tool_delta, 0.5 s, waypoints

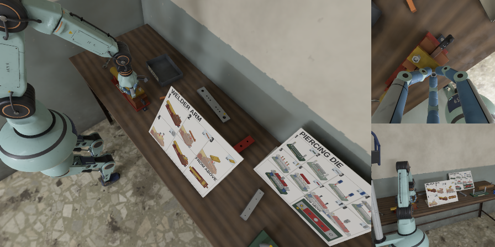R -227 824 623, 0 100 0, -58 0 -82, 10, tips 0 -12 147, 12 7 147, -12 7 147. Base. Camera 930, 5 88 48, 100 -6 0

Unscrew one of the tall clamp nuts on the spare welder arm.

R500500499500500464490t500509495i486492491m515491491 B500500500
